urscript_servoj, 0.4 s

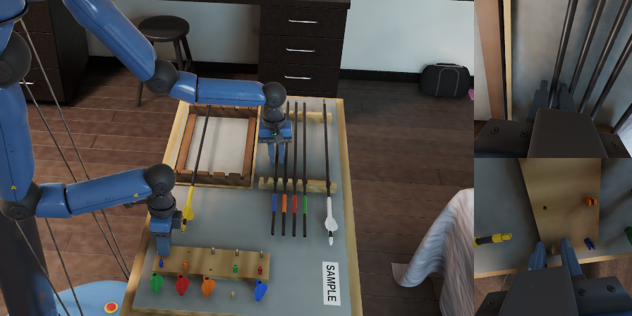R joints -16 -11 110 0 -100 15, 358 -136 47, 0 0 -100, 1 -100 0, 26. L joints 6 30 56 1 -81 85, 630 268 45, 10 0 -100, 99 1 10, 19. Torso joints 793. Base. Camera 626 -1285 1229, -6 79 -61, 100 9 1
servoj([-0.2746, -0.1843, 1.9207, 0.0048, -1.7389, 0.2661]) # right
rq_move(184) # right
servoj([0.0982, 0.5319, 0.9765, 0.0094, -1.4089, 1.4776]) # left
rq_move(204) # left
set_torso([0.793])
set_base([0.000, 0.000, 0.0000])

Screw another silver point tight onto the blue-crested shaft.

servoj([-0.2749, -0.1837, 1.9207, 0.0049, -1.7399, 0.2664]) # right
rq_move(246) # right
servoj([0.0981, 0.5338, 0.9724, 0.0094, -1.4073, 1.4776]) # left
rq_move(247) # left
set_base([0.000, 0.000, -0.0001])
